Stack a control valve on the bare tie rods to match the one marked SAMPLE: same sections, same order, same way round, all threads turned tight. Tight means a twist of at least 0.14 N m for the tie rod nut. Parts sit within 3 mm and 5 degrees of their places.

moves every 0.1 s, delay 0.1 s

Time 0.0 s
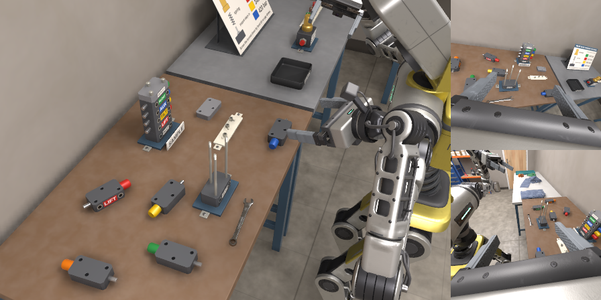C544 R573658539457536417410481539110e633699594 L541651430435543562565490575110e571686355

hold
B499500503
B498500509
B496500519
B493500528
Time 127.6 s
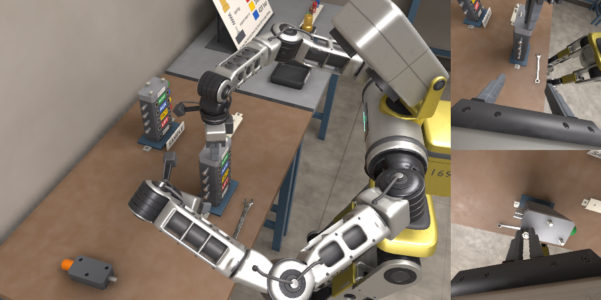C544 R492702452499600500502500600012e536651509 L479697411526575561592500461079e527684352

R502501500500556500500
R502501500500556500500
R502501500500557499500
R502501500500557499500
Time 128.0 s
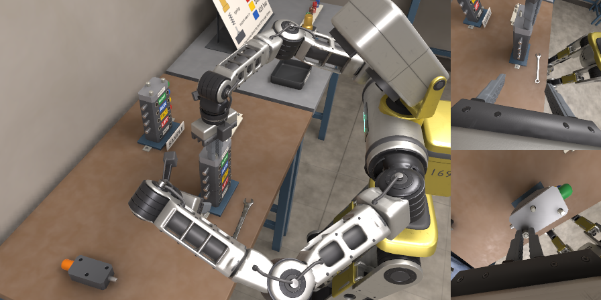C544 R492702452499600500578500563012e536649509 L479697411526575561592500461079e527684352

R501501500500556500500
R501501499500556500500
R501501499500544500500
R501500499499521500500
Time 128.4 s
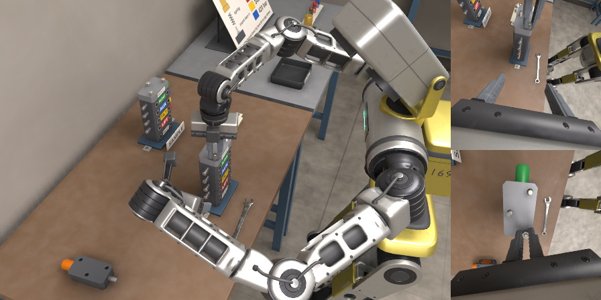C544 R492702452500600501599500484012e537647508 L480697411526575561592500461079e527684352

hold
hold
R501500500500500500512
hold
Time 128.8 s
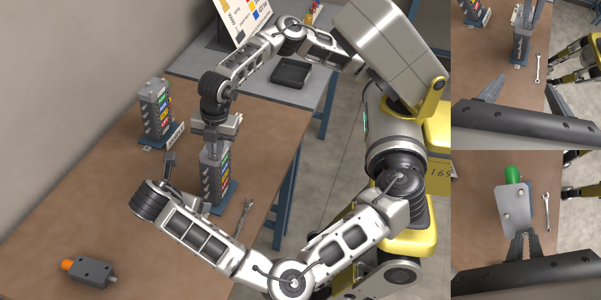C544 R492702452500600500596500473012e537646508 L479697411526575561592500461079e527684352

hold
R499500500
R499500500500495500500
R500500500500475500500
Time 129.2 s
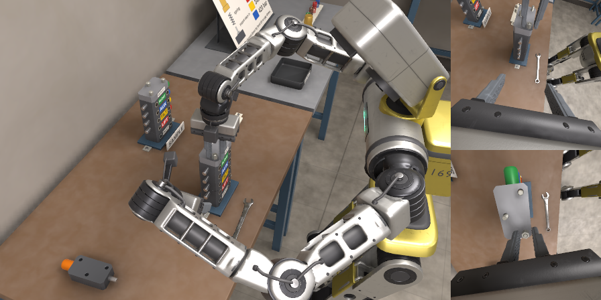C544 R492702452500600500597500474024e537646508 L479697411526575561592500461079e527684352

R500500500500453500500
R500500500500444500500
R500500500500443500500
R500500500500442500500
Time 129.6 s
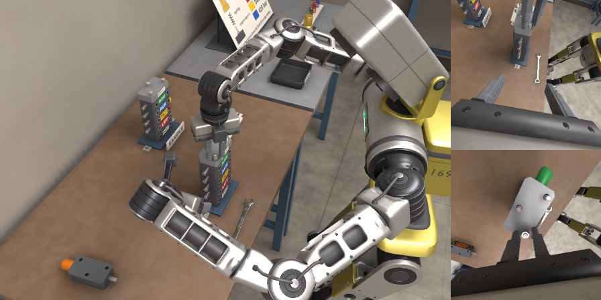C544 R492702452500600500591500542024e537648509 L479697411526575561592500461079e527684352

R500500500500442500500
R500500500500442500500
R500501500501442500500
R500500500500442500500
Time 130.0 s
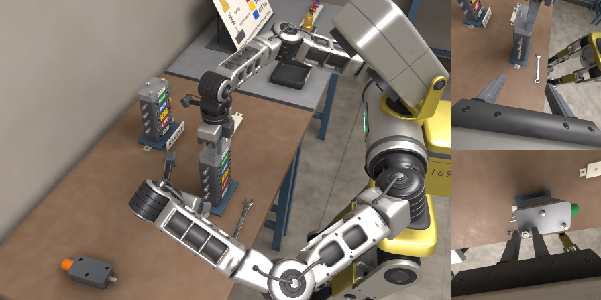C544 R492702452500600500524500597024e536651509 L479697411526575561592500461079e527684352

R500500499500442500500
R500500500500442500500
R500500500500442500500
R500500500500443500500
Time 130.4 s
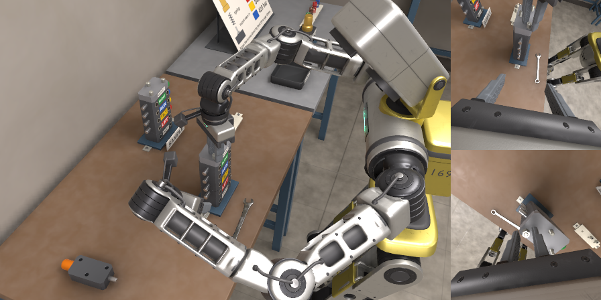C544 R492702452500600500440500580024e535653509 L479697411526575561592500461079e527684352

R500500500500443500500
R500500500500442500500
R500500500500442500500
R500500500500442500500
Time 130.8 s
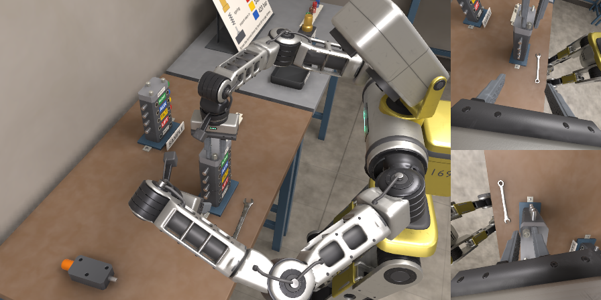C544 R492702452500600500400500504024e535655509 L479697411526575561592500461079e527684352

R500500500500442500500
R500500500500442500500
R500501500500442500500
R500500500500442500500
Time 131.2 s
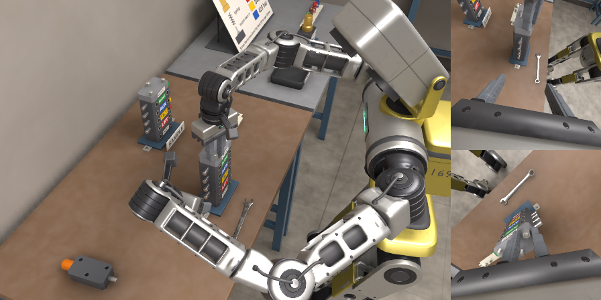C544 R492702452500600500434500425024e535657509 L479697411526575561592500461079e527684352

R500500500500444500500
R500500500500453500500
R500500500501463500500
R500500500501475500500
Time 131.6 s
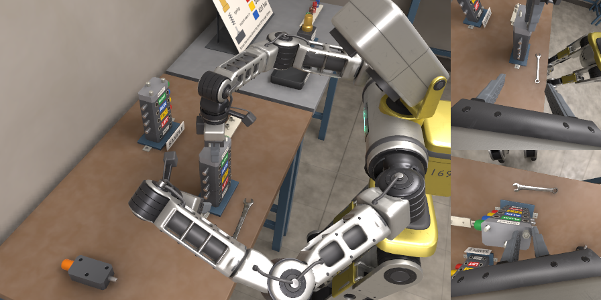C544 R492702452500600500506500400024e534658509 L479697411526575561592500461079e527684352

R500500500500485500476
R500500500500493500500
hold
hold
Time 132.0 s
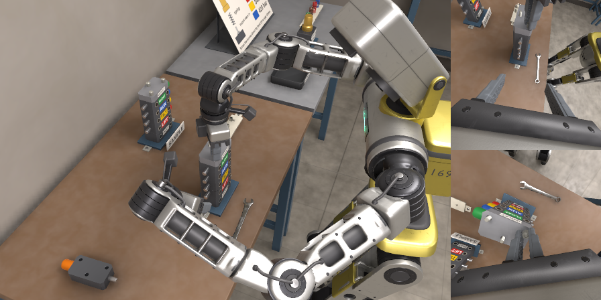C544 R492702452500600500526500403012e534658509 L479697411526575561592500461079e527684352

R500500500500504500500
R500500500500525500500
R500500500500547500500
R500500500500556500500e501494500
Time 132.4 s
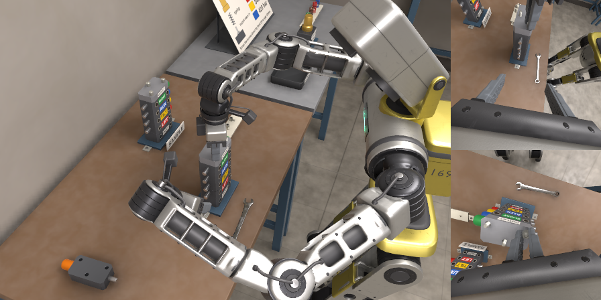C544 R492702452500600500499500400012e534658509 L479697411526575561592500461079e527684352

R500500500500558500500
R500500501500558500500
R500500501500558500500
R500500501500558500500
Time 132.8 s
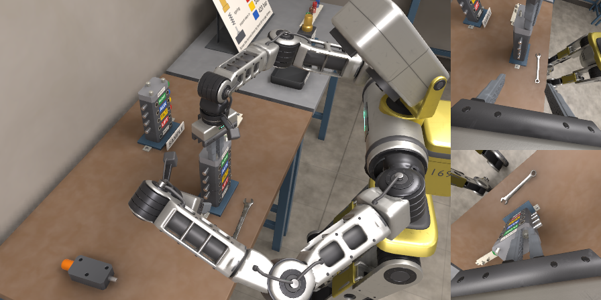C544 R492702451500600500422500437012e535656509 L479697411526575561592500461079e527684352

R500500501500558500500
R501500501500558500500
R501500501500558500500
R501500501500558500500
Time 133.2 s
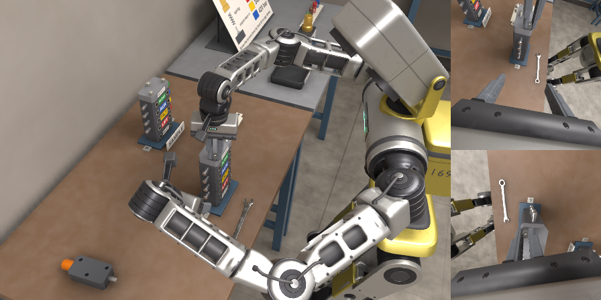C544 R492702451500600500402500521012e535655509 L479697411526575561592500461079e527684352

R501500501500558500500
R502500501500558500500
R502500501500558499500
R502500501500557499500
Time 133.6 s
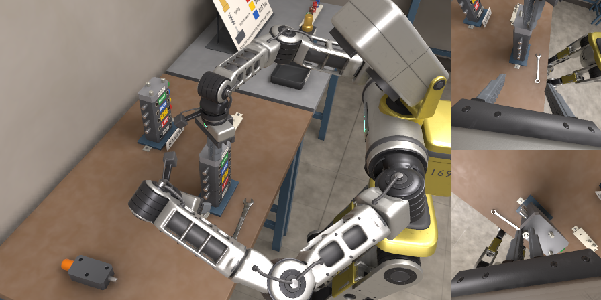C544 R492702451499600500455500589012e535653509 L479697411526575561592500461079e527684352

R502500501500557499500
R502500500500558499500
R502500500500558499500
R502500500500558499500e503490498
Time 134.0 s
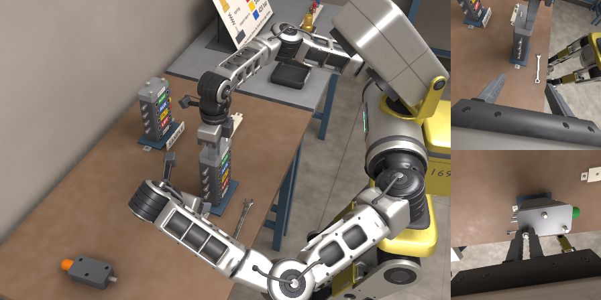C544 R492702452500600500541500591012e536651509 L479697411526575561592500461079e527684352

R502500500500555499500
R502500500500544500500
R502500499500532500500
R501500499500526499500
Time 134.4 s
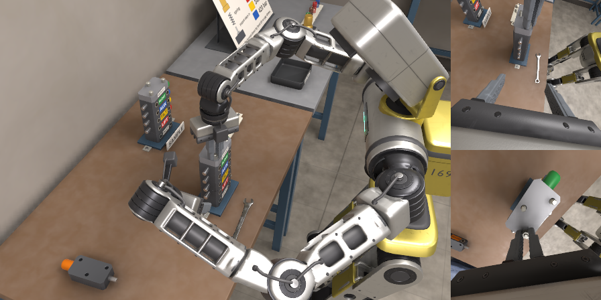C544 R492702452499600500592501539012e537648509 L479697411526575561592500461079e527684352

R501500499500525499500
R501500499500525500500
R501500499500526500500
R501500499500526500500
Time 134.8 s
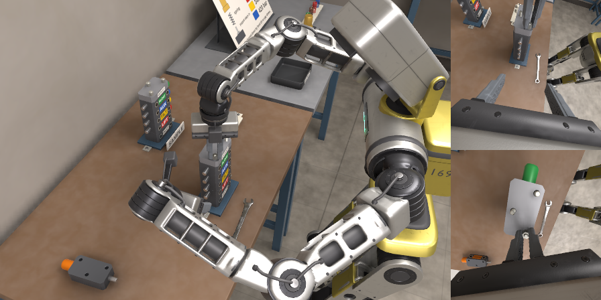C544 R492702452500600500600500502012e537647508 L479697411526575561592500461079e527684352

R501500499500524500500
R501500499500515500500
hold
hold
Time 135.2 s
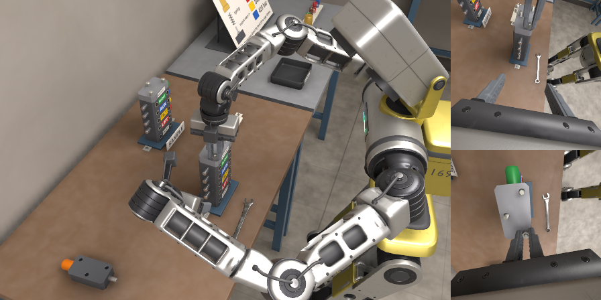C544 R492702452500600501597501475012e538645508 L479697411526575561592500461079e527684352

R501500500500501500512
hold
R500500500
hold
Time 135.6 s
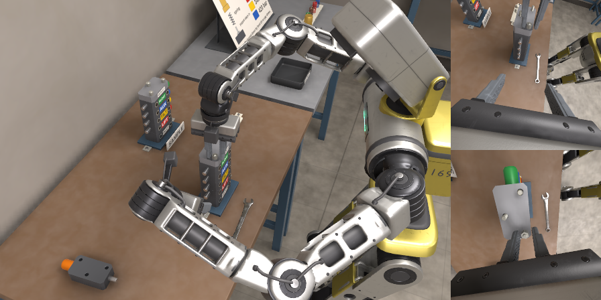C544 R492702452500600501597500474024e538645508 L480697411526575561592500461079e527684352

R499498500
R500490500500499499500
R501481503500497499518
R501477517500491500500
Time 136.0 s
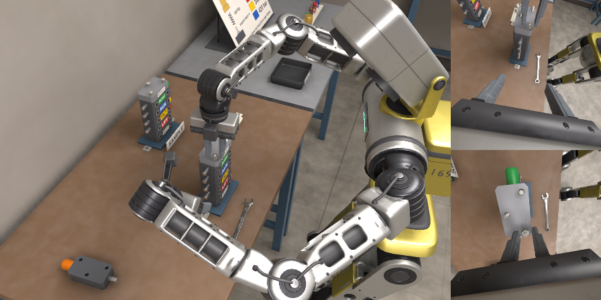C544 R492699452500600501597500475026e538645507 L479697411526575561592500461079e527684352

R500479532500484500500
R501490546500479500500
R503503552500477499500
R505514553500479499500
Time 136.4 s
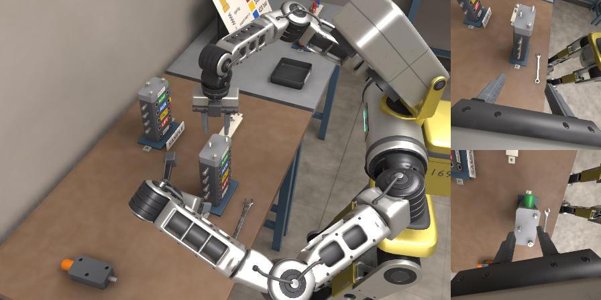C544 R493693468500600500600500501042e541641518 L479697411526575561592500461079e527684352

R506522552500483500500
R506526550500485500500
R506529548500486500500
R505532546500487500500
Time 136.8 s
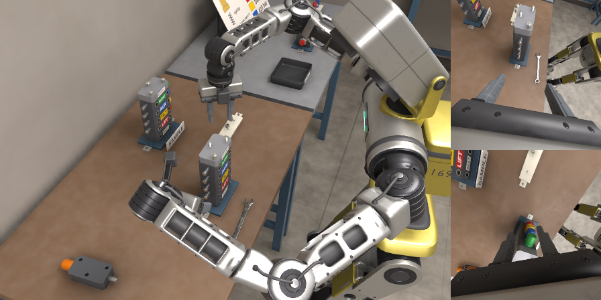C544 R495703491500600500596500527042e546647538 L480697411526575561592500461079e527684352

R505533545500487499500
R505533545500488499500
R504534545500488500500
R504535544500488500500
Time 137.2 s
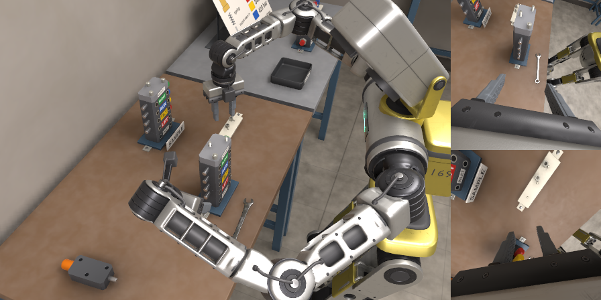C544 R497717511501600500589499545042e553655552 L479697411526575561592500461079e527684352

R504535544501489500500
R504534543501489501500
R504533540500490500500
R503526531500492500500
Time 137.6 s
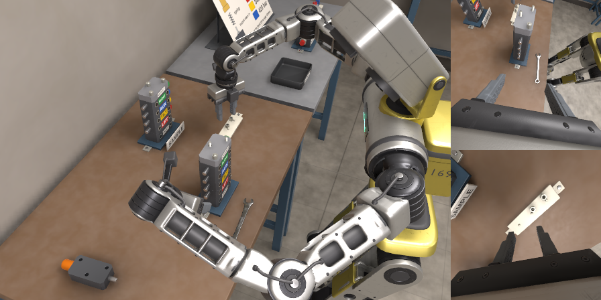C544 R499733530500600500580499560042e561664561 L479697411526575561592500461079e527684352

R501517521500494500500
R500508510
hold
R500500500
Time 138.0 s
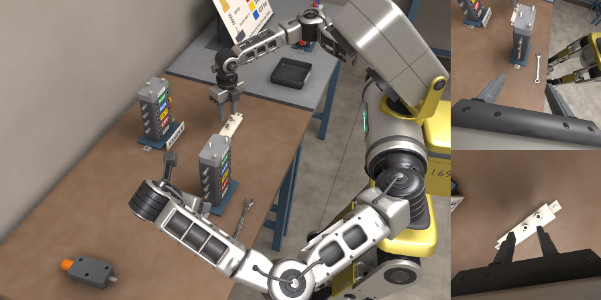C544 R499740538501600500575499566042e564668564 L479697411526575561592500461079e527684352

hold
R500501500500500501482
R499506499500498501500
R499513499500496501500
R499517499500496500500e498503498
R500518499500498500500
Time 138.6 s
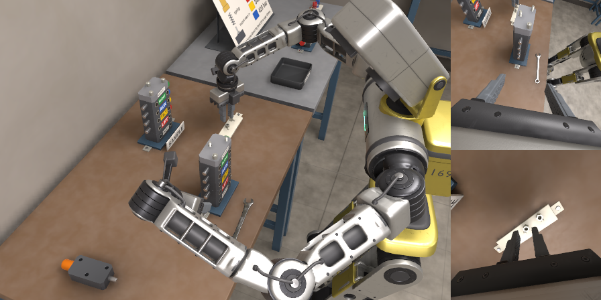C544 R499742538500600500573500568024e564669564 L479697411526575561592500461079e527684352

R500515499
R500512500
R500506500
R500502500500499500500
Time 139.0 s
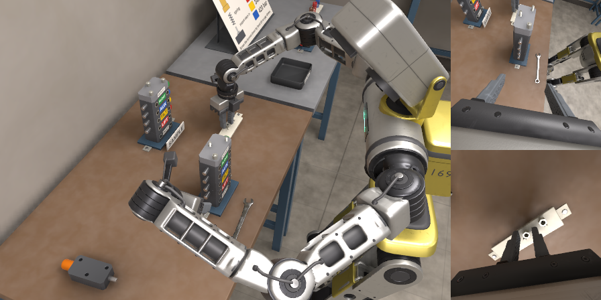C544 R499749538500600500572500569024e563671563 L479697411526575561592500461079e527684352

hold
hold
R500500500500500500476
hold
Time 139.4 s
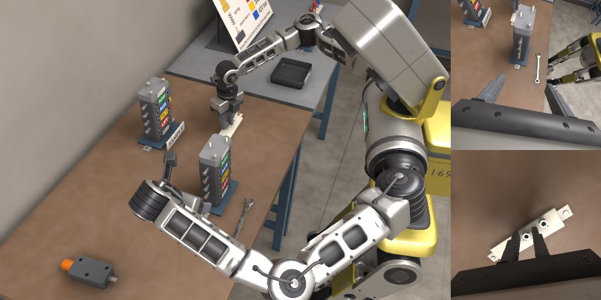C544 R499750538500600500571500570024e563671563 L479697411526575561592500461079e527684352

hold
hold
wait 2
R500489500
R500478498500497500500
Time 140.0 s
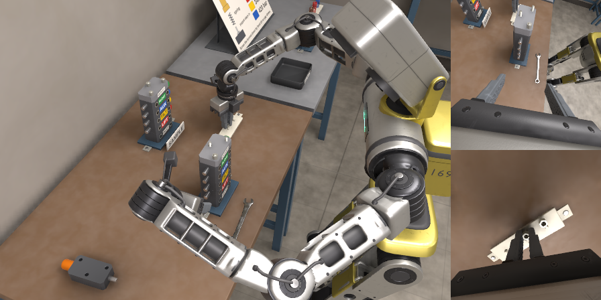C544 R499750538500600500571500570012e563671563 L479697411526575561592500461079e527684352

R498474488500484500500
R495475477500469500500
R494480470501459500500
R494484467501454500500
